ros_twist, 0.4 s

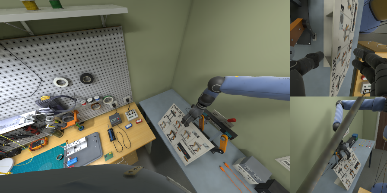R 602 -185 269, -10 9 -99, -72 68 14, 70, tips 0 -47 177, 15 45 178, -15 45 178. Base. Camera 134 19 960, 65 22 -73, 32 -95 -1

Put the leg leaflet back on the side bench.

twist: {linear: {x: -0.011, y: 0.006, z: 0.204}, angular: {x: 0.00, y: 0.00, z: 0.00}}
gripper: {position: 0.070}
thumb: {thumb_x: 0.000, thumb_y: 0.000, thumb_z: 0.000}
index: {index_x: 0.000, index_y: 0.000, index_z: 0.000}
middle: {middle_x: 0.000, middle_y: 0.000, middle_z: 0.000}
cmd_vel: {linear: {x: 0.000, y: 0.000}, angular: {z: 0.000}}
